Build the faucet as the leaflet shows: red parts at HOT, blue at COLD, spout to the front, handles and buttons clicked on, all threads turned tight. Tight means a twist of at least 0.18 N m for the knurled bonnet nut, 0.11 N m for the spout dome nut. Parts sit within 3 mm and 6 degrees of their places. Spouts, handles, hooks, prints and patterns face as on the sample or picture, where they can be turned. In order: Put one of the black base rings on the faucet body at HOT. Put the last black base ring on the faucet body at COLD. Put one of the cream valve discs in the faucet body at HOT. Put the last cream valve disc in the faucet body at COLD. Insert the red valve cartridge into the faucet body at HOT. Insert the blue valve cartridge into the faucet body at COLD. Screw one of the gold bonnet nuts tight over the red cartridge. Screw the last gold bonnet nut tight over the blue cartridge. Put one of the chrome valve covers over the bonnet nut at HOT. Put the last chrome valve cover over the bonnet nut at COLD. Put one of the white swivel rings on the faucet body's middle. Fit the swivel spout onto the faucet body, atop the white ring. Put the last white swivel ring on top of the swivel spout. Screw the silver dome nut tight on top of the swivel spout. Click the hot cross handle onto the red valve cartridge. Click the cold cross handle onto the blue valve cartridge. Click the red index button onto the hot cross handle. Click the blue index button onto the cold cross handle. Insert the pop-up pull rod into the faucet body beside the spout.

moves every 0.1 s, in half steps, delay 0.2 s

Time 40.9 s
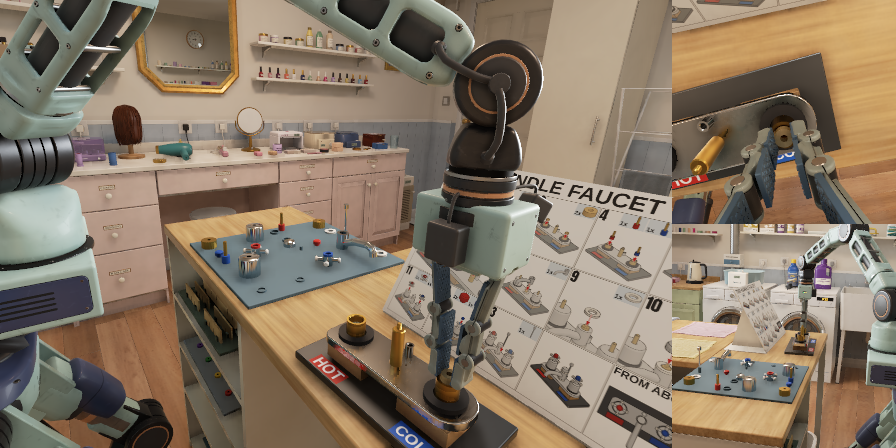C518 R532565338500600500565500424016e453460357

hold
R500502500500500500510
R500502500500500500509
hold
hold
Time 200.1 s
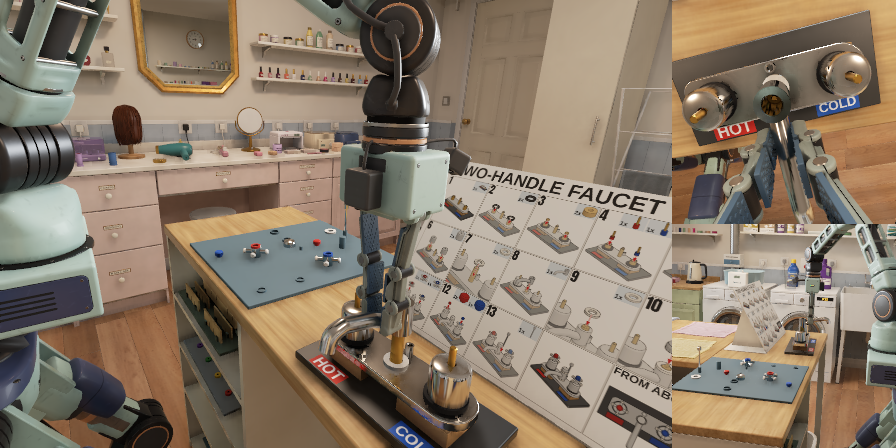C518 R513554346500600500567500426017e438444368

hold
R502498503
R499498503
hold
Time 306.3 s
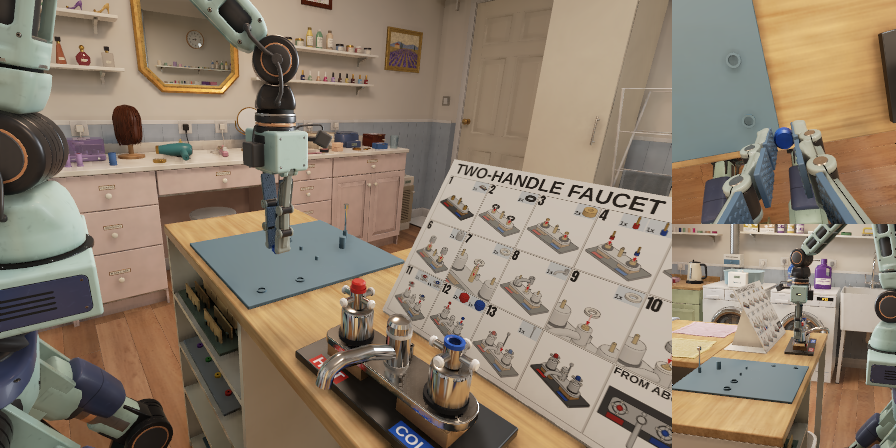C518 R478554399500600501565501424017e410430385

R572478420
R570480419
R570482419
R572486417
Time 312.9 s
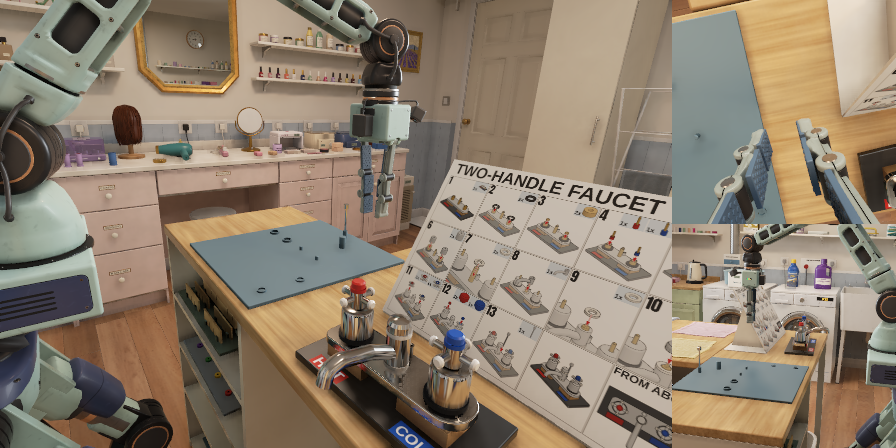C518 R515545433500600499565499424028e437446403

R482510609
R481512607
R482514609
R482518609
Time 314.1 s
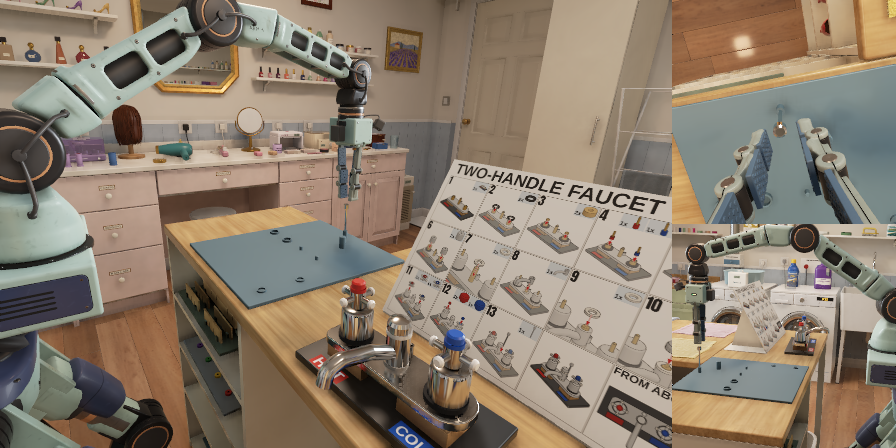C518 R504555491500600499565500424028e441468433

R498514501
R498530504
R498532504
R498524501
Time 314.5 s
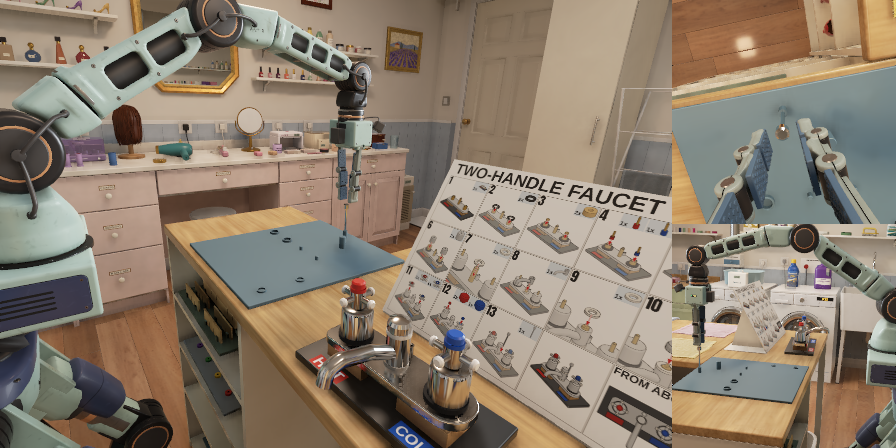C518 R504558492500600500565500424028e441468433

hold
hold
R502500499
hold
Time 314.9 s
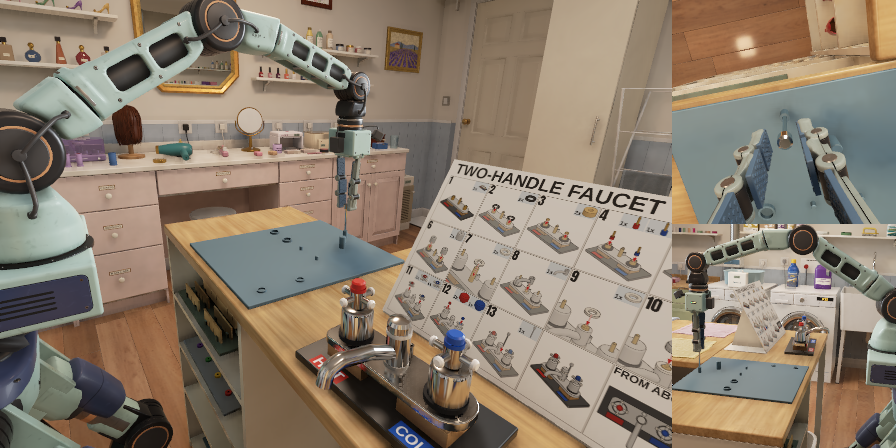C518 R504561492500600500565500424028e441469434

hold
hold
R500500500500500500480
hold
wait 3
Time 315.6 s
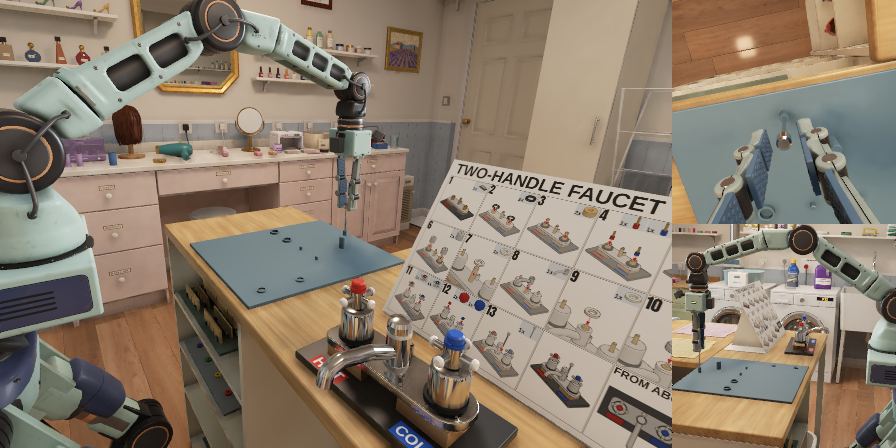C518 R504561492500600500565500424027e441469433

hold
hold
hold
hold
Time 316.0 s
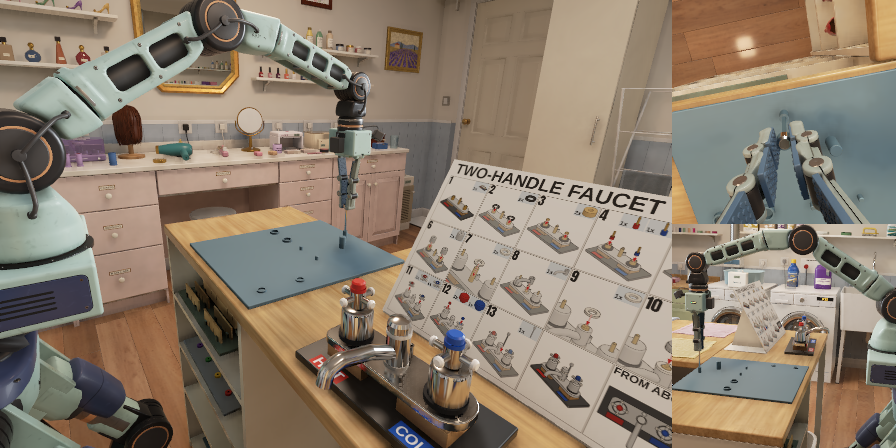C518 R504561492500600500565500424013e441469433

hold
R500494500
R500484500
R500470500
R500458500
R500448483
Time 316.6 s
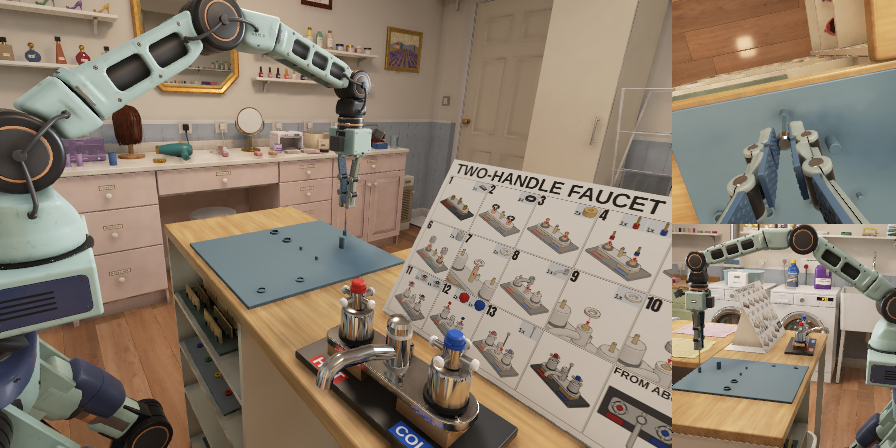C518 R504559492500600500565500424012e441468433

R506446452
R512454424
R514466411
R515476401
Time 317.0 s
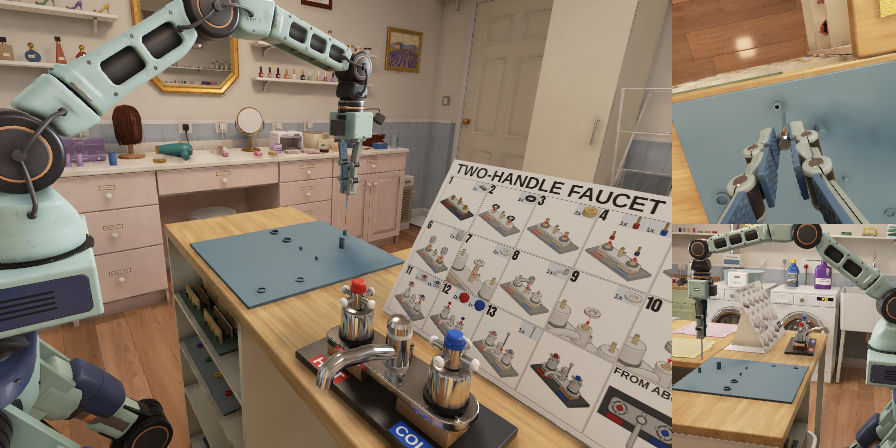C518 R505548485500600500565500424012e439460426

R514480399
R514480399
R515480398
R514482396
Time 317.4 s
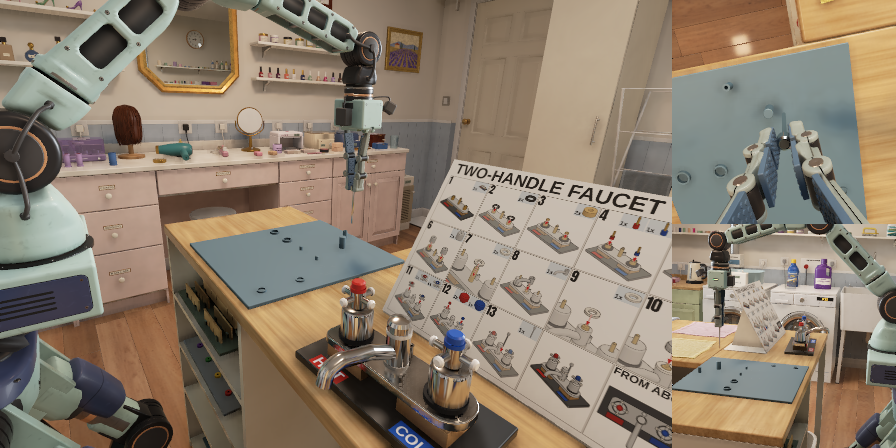C518 R508542463500600501565501424012e436450414

R515482398
R515482398
R515482398
R515482398
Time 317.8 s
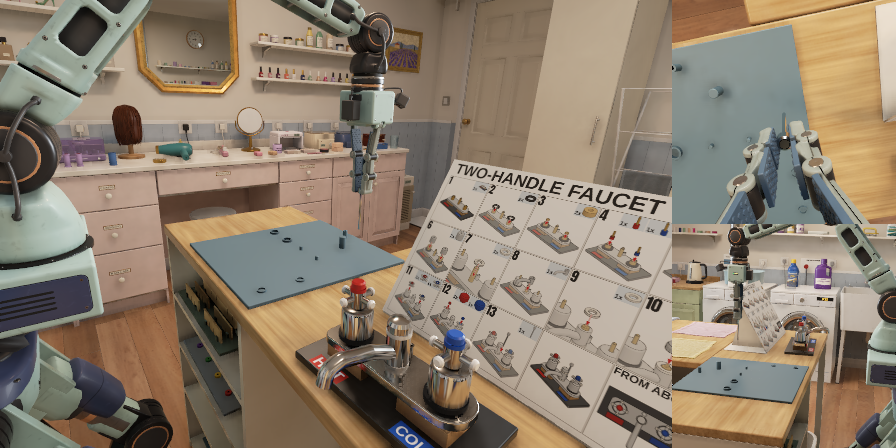C518 R512538441500600501565501424012e434444404

R515482398
R515482398
R515486398
R515486398
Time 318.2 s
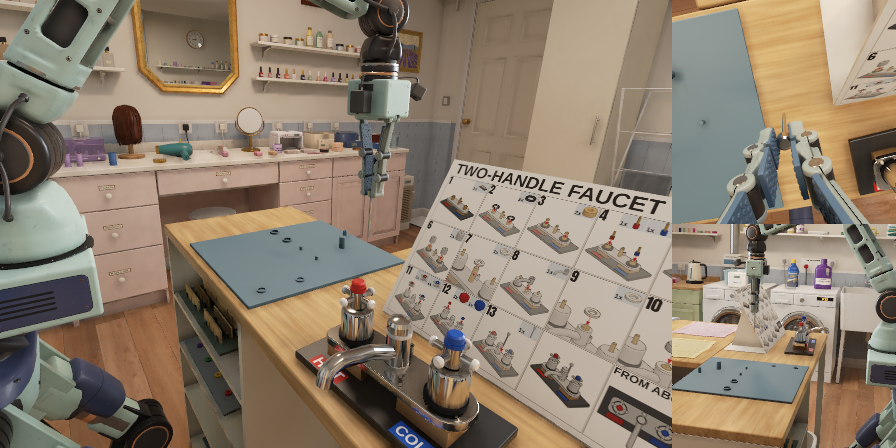C518 R515534418500600501565501424012e433441395

R515488398
R515490398
R516492395
R514496396
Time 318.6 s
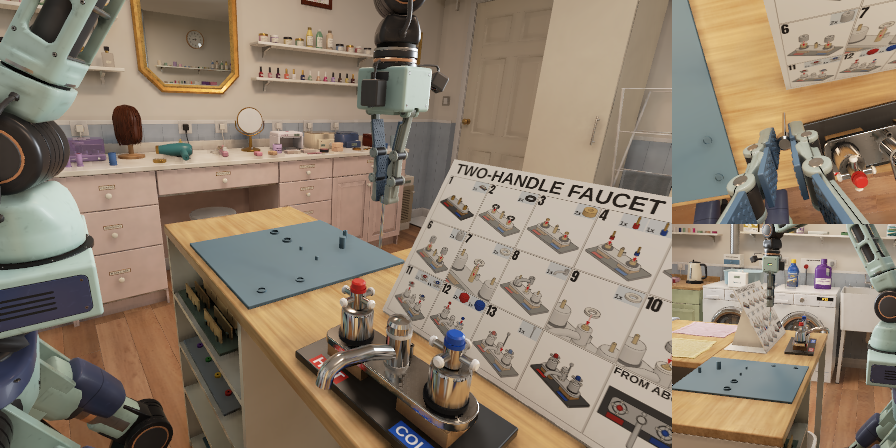C518 R519531396500600501565501424012e434441388

R514498396
R515500398
R515502398
R514512413
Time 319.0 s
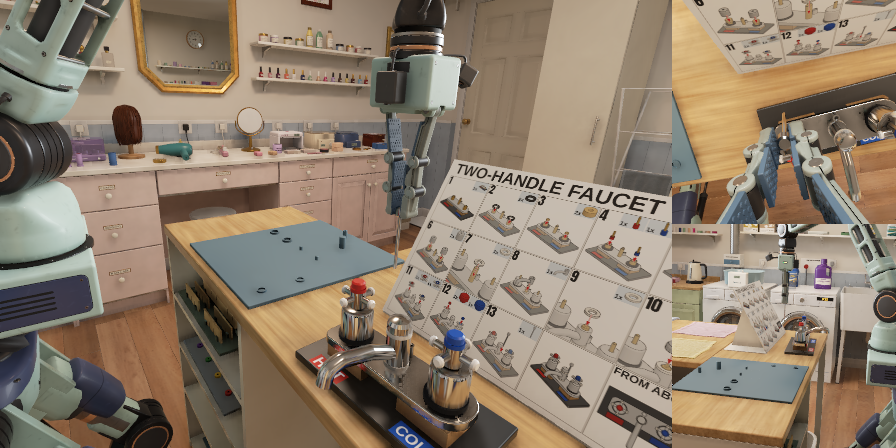C518 R522530373500600501565501424012e438442381

R509530446497500499500
R504542473
R502540492
R499528498
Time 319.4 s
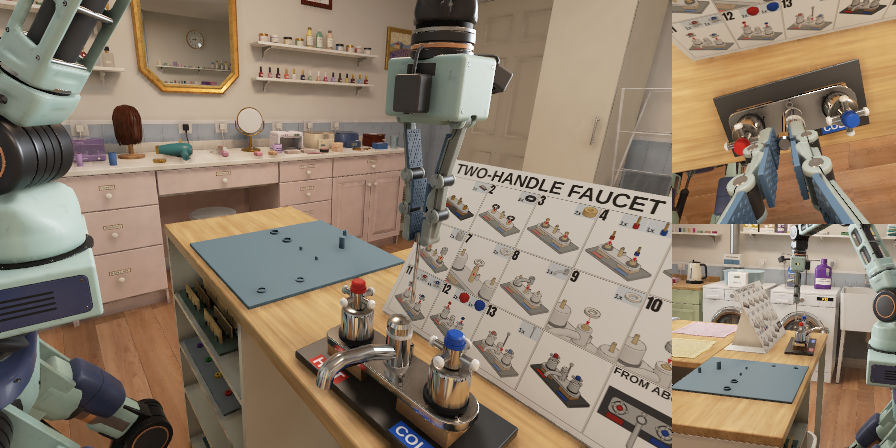C518 R525535357500600500565501424012e442445376

R501512502
hold
hold
hold
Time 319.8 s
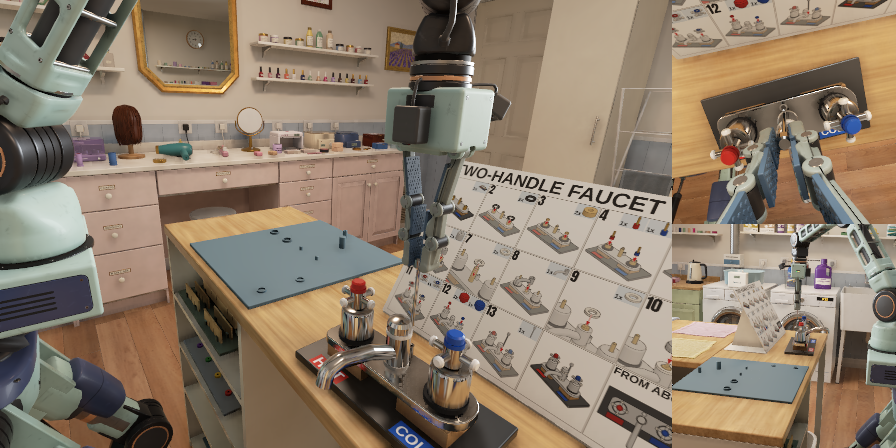C518 R525540357500600500565500424012e443446376

R497502499
R497506499502500499500
R497508499
R497510499
R500510500499500498500
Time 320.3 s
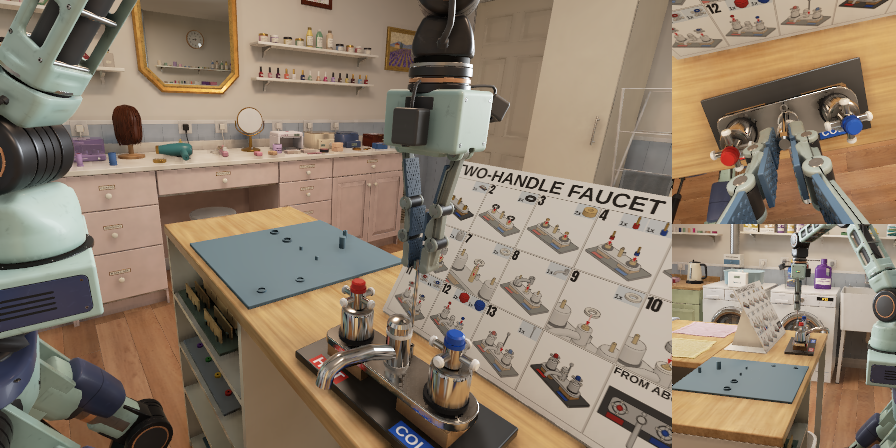C518 R525541357500600500565500424012e442446376

R500512500
R500512500
R500512500
R500512500
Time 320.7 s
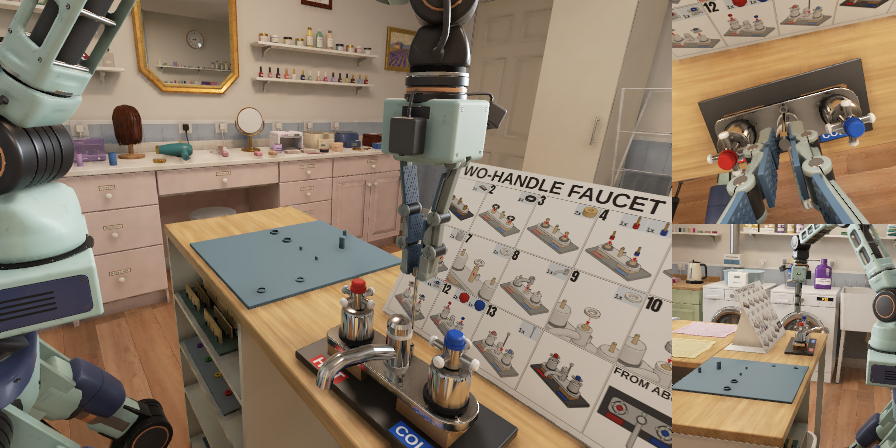C518 R524543357501600500565499424012e442446376

R500510500
R500510500
R500512500
R500512500
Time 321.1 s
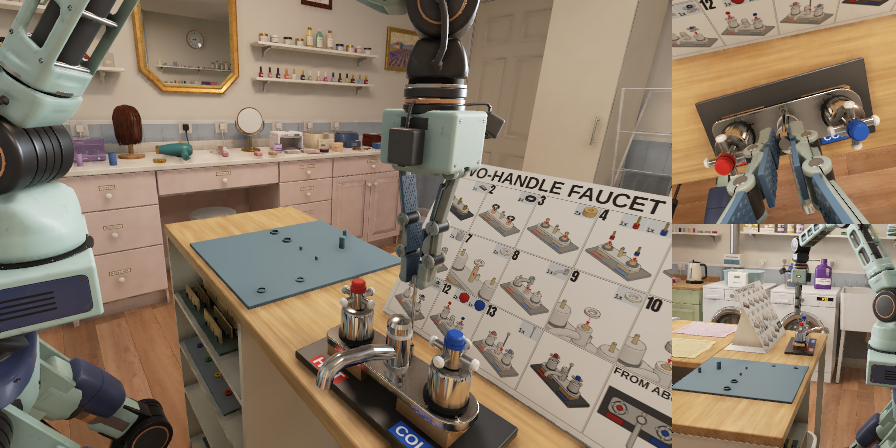C518 R525546356501600500565499424012e443446376

R500512500
R500512500
R500512500
R500510500
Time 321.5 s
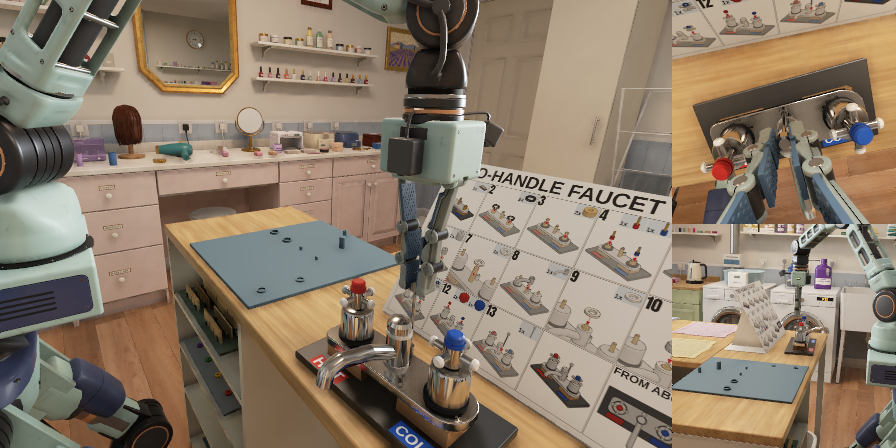C518 R525548356501600500565499424012e444447376

R500510500
R500510500
R500508500
R500506500
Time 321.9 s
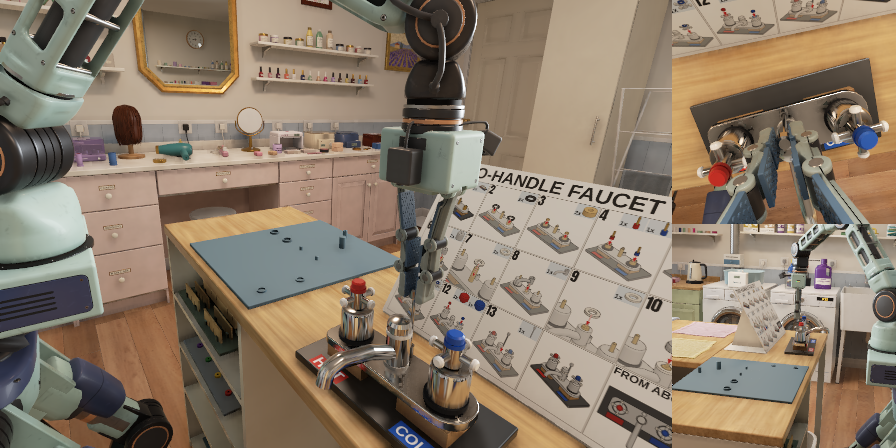C518 R525551357501600500565499424012e445448376

R500500500
hold
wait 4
R500500500500500500510
hold
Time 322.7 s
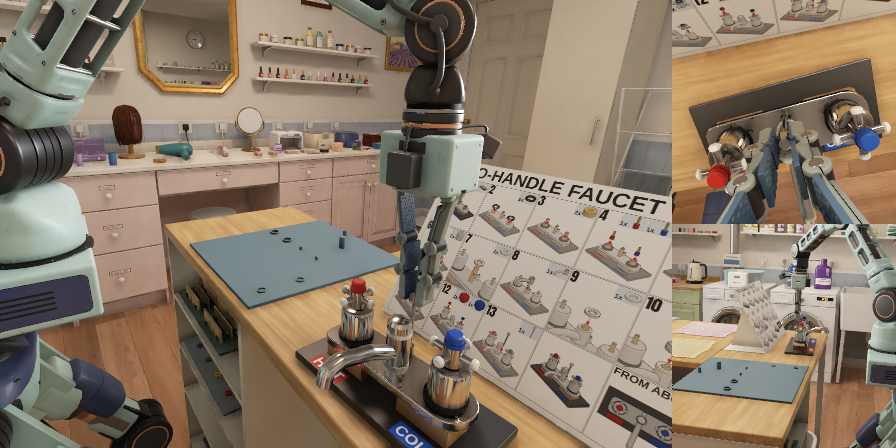C518 R525551357501600500565499424012e445448376

hold
hold
hold
R500500500500500500493
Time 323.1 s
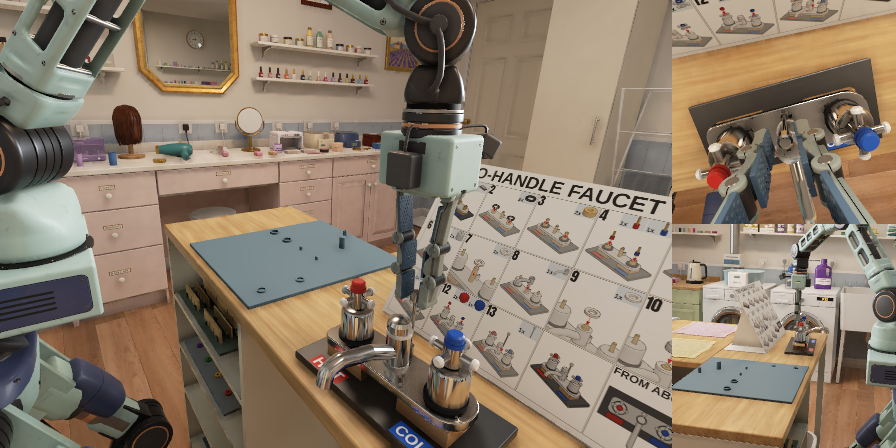C518 R525551356501600500565499424023e445448376

hold
hold
hold
R500496500
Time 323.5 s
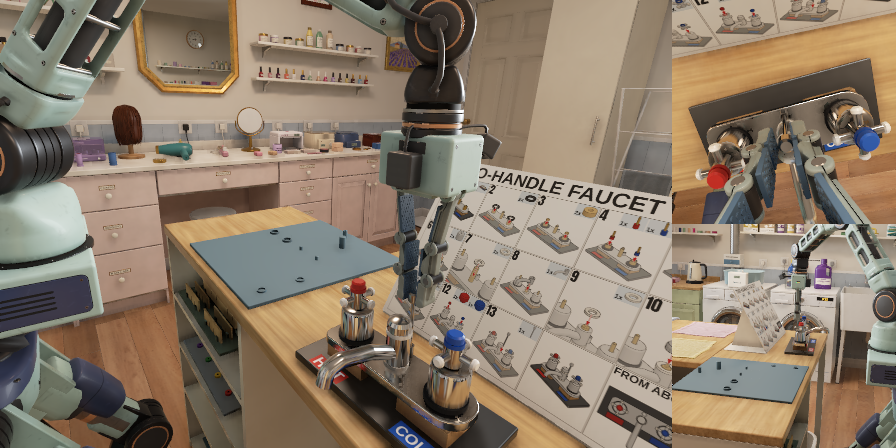C518 R525551356501600500565499424016e445448376

R500490500
R500486500
R500484500
R500486500
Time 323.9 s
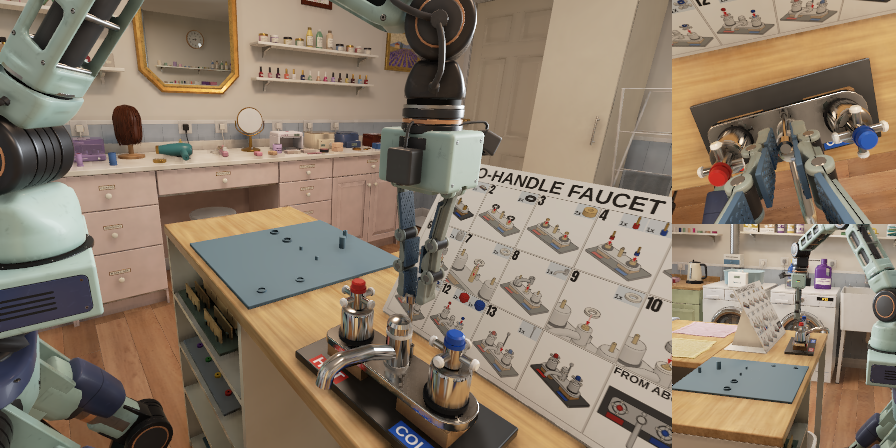C518 R524549356501600500565499424016e444447376

R500486500
R500480500
R500470500500500500534
R494454494
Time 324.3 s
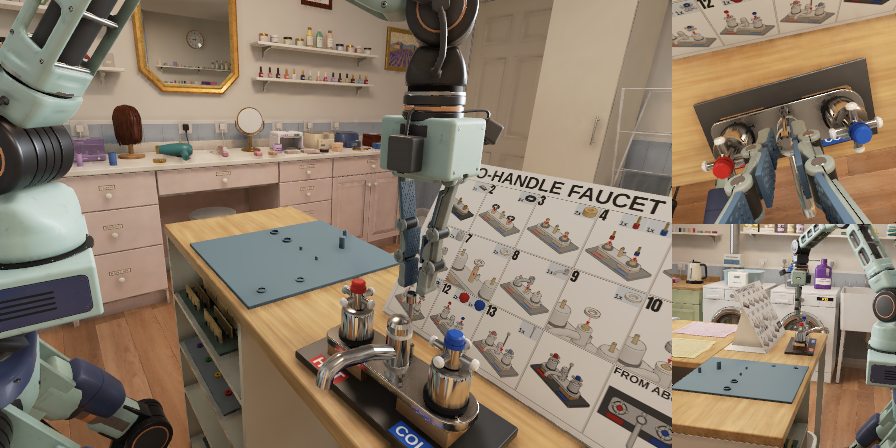C518 R525546356501600500565499424016e443446376

R487440487
R467446472501500502500
R450462459
R455480463
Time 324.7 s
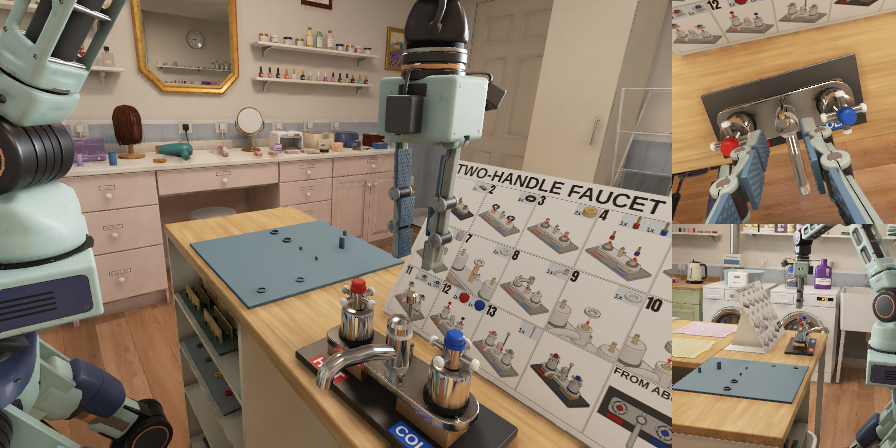C518 R521535353501600500565499424047e438443375

R472488476499500503500
R488496489
hold
hold
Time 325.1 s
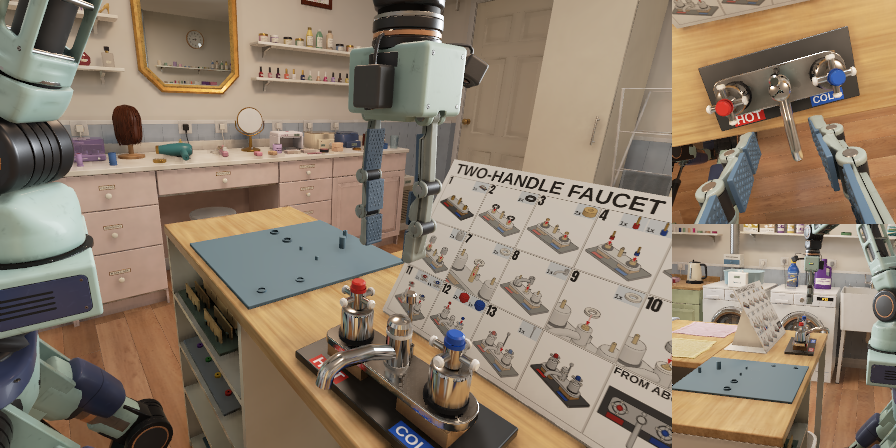C518 R514531348500600500565500424050e433440373

hold
R504502502500494500485
R505504504500486500500
R506508506500476500500
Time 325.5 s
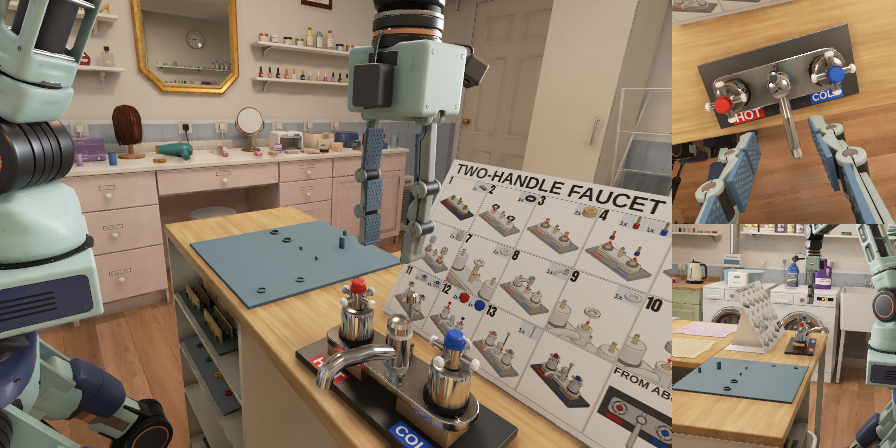C518 R514531348500600500567500425047e433440373

R507510507500468500500
R510512508500464500500
R510512508500464500500
R510512508500464500500
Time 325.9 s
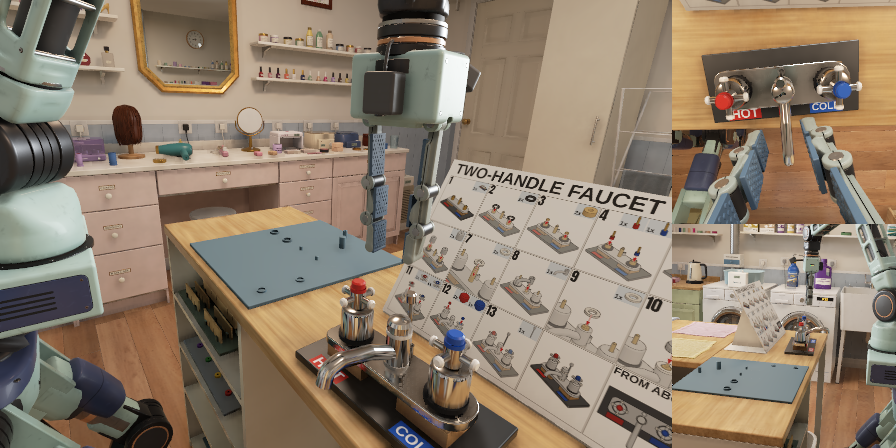C518 R516533349500600500582500442035e434441373

R510512508500462500500
R510512508499462498500
R510512508499464498500
R508512509500464500500
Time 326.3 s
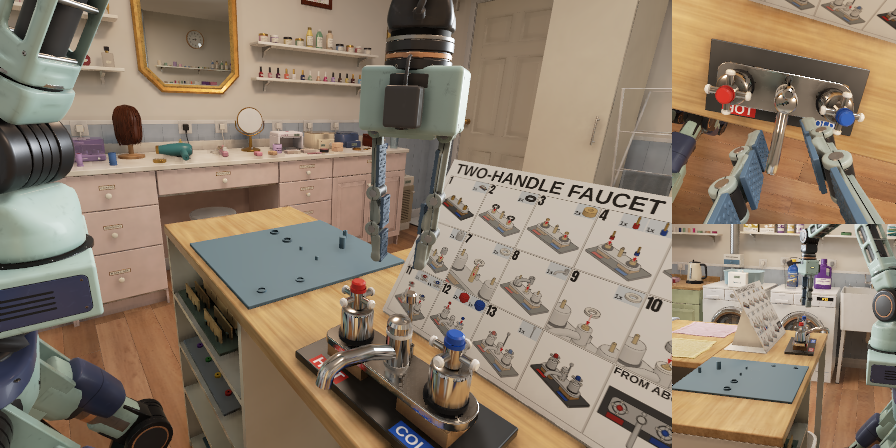C518 R518536351500600500595500468035e436442372

R510512508500462500500
R510512508500462500500
R508512509500462500500
R510512508500462500500
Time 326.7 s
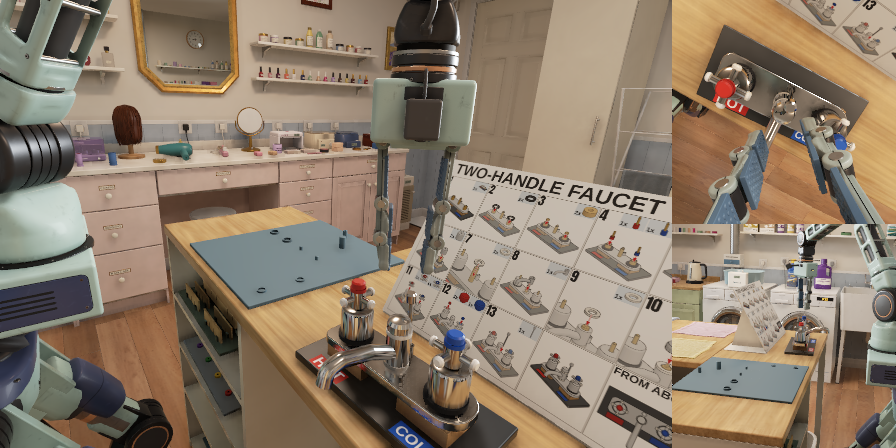C518 R520539353500600500600500496035e438443370

R510512508500462500500
R510512508500464500500
R508512509500464500500
R507512507500462500500
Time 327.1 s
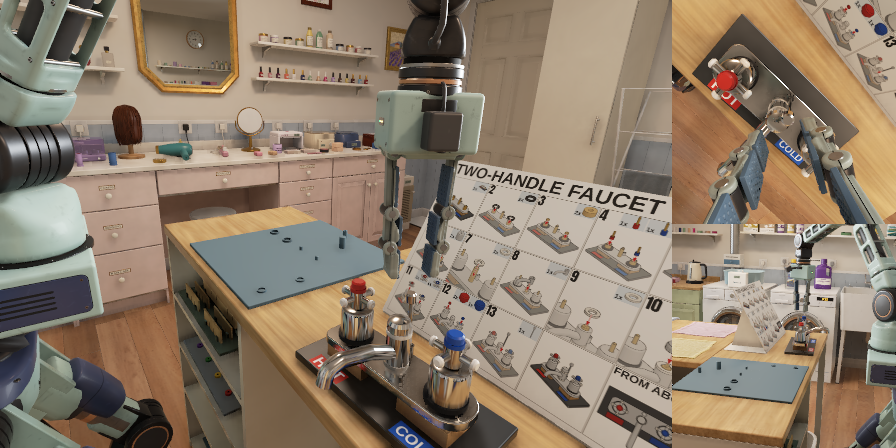C518 R522542354500600500597500524035e440445369

R509510506500462500500
R508508504500468500500
R505510504500472500500
R503522505500482500500
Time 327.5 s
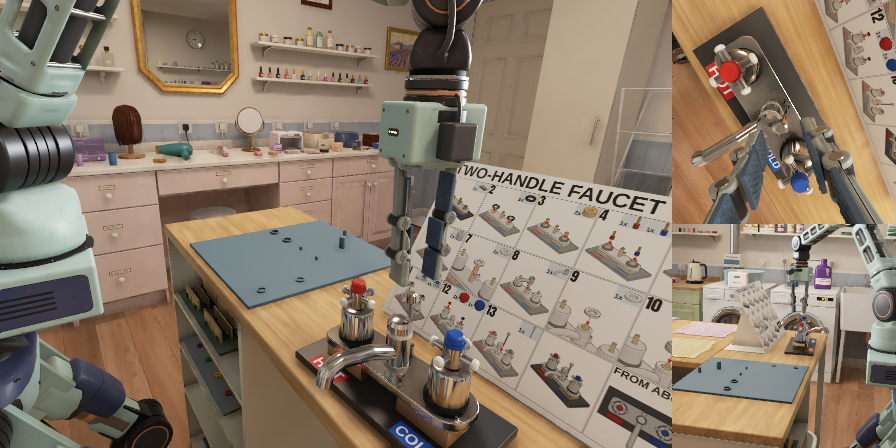C518 R524544356500600500587500550035e442446368

R503534505500490500500
R505532504
R501522502
R500510500
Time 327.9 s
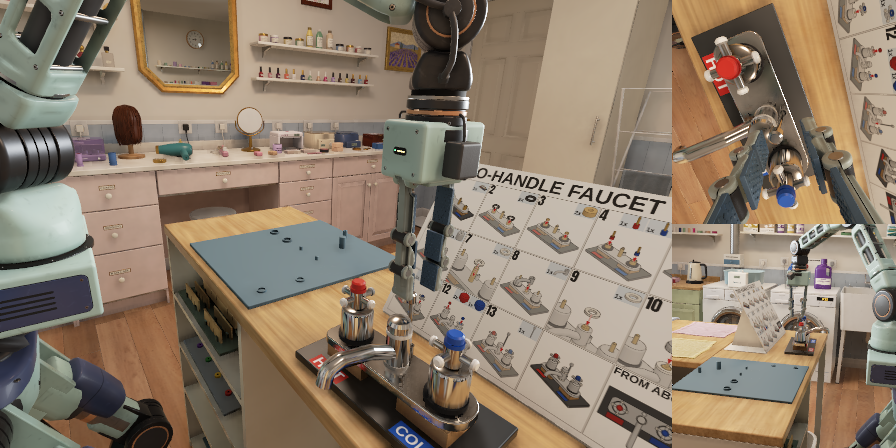C518 R525550357499600500582500558035e444448367

hold
R500500500
R500500500500500500480
hold
hold
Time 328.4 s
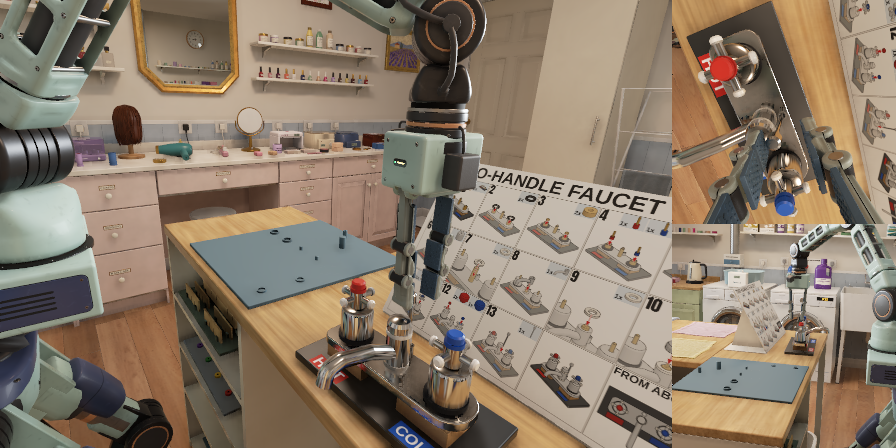C518 R525551357500600500582500558035e444448367

hold
hold
hold
hold
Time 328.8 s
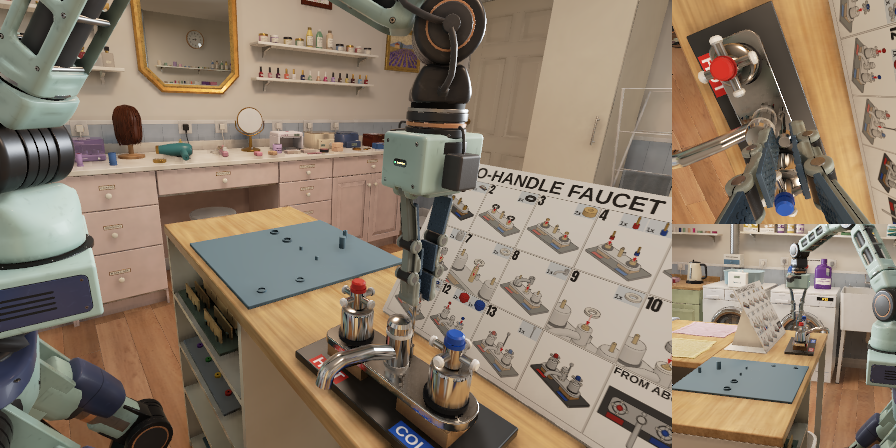C518 R525551357500600500582500558015e444448367

hold
hold
hold
R500496500
R500490500
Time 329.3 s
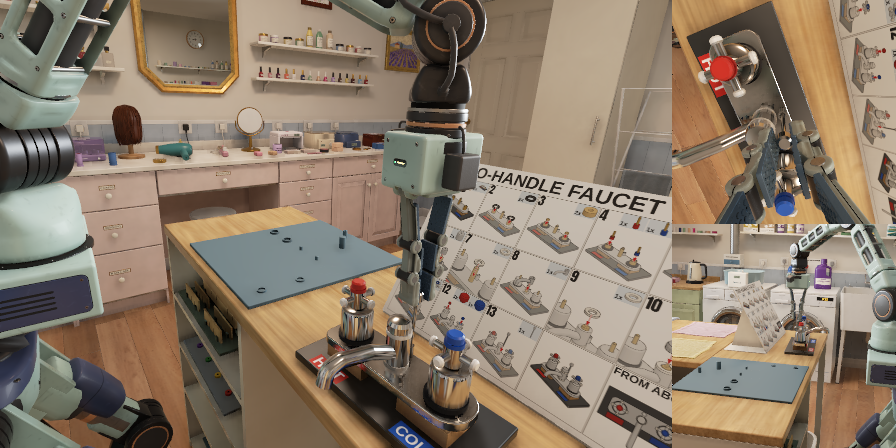C518 R525551357500600500582500558015e444448367

R500486500
R500484500
R500486500
R500486500
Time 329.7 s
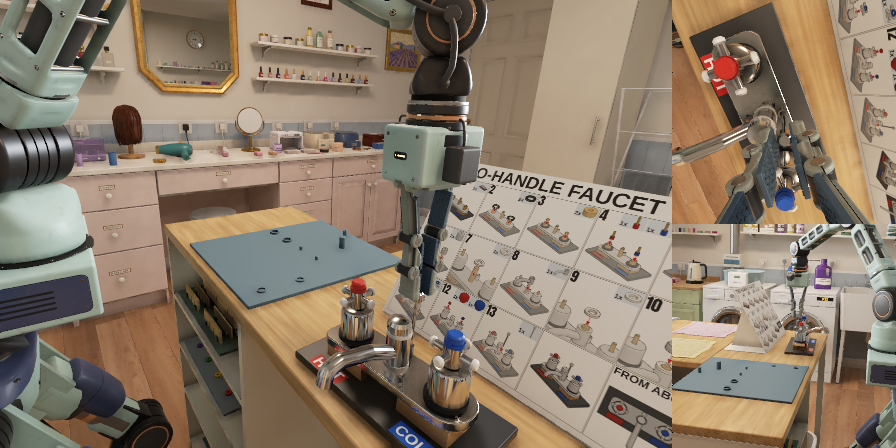C518 R525548357500600500582500558015e443447367

R500476500
R500464500500500500535
R495454496500502500500
R492450491500508500500
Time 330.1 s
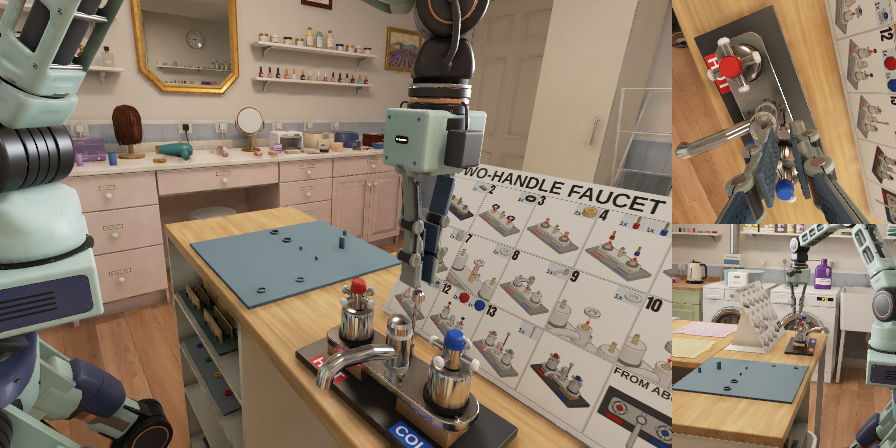C518 R525543357500600500582500558017e442446368

R492464491500520500500
R494486494500532500500
R495496496500536500500
R494496494500536500500
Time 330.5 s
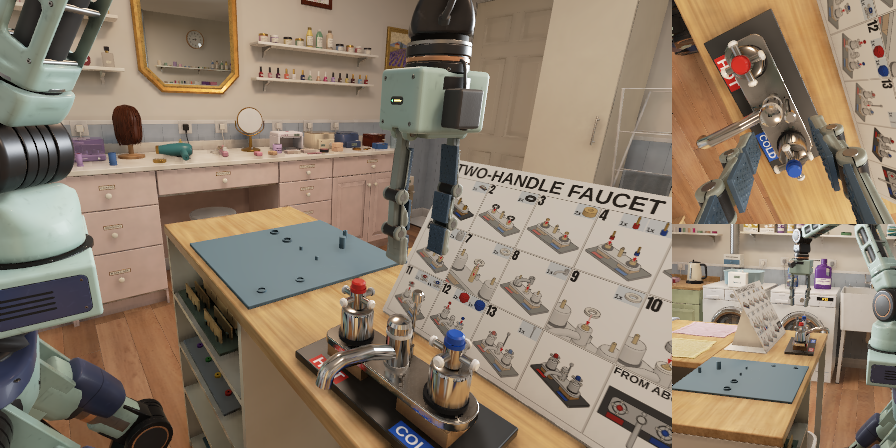C518 R523535355500600500589500545050e439444368

R492494496500536500500
R492494496500536500500
R493496493500536500500
R493496493500538500500
